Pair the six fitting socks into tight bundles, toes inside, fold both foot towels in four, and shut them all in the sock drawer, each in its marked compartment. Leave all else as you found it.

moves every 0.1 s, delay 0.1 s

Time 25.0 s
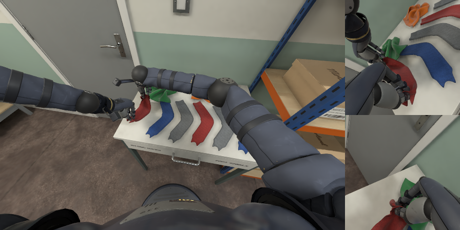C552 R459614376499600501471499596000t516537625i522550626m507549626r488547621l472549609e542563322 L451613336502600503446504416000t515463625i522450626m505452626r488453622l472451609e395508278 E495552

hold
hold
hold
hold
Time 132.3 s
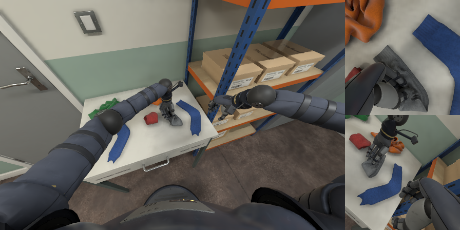C552 R555613339500600500450500587044t515517624i521576625m504576625r487577622l473579609e634557273 L503646359540574447546433441000t513460624i522445626m503445625r487451621l472449610e444585307 E495552

L501491500t502519501i499483500m501488500r499477500l500479500
L498490503502500501500t503523501i500483499m501483500r500482500l501482499
L497490504504500502500t501519501i500486499m500488500r501488499
L495490506505500503500t500507500i500495500m500494501l501494499
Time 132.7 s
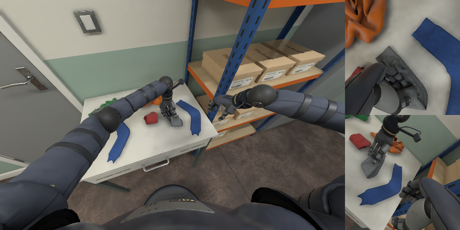C552 R555612339500600500450500587044t515517624i521576625m504576625r487577622l473579609e634557273 L503641360539576449546435439035t515478624i521428625m504429625r487428622l472427610e442583308 E495552

L495490506505500504500t500501500r500498500
L497489504506500505500t500499500i500501500
L500489500508500506500t500499500i500501500
L501489497509500507500m500500499
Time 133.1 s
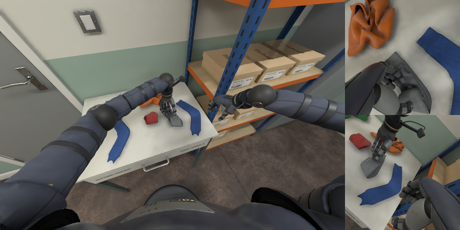C552 R555612339500600500450500587044t515517624i521576625m504576625r487577622l473579609e634557272 L501637362534583456550444434041t515482624i521425625m504425626r487425622l472423609e440580308 E495552

L502488496510500507500
L503488496510500508500
L504489495510500508500
L505490493509500507500
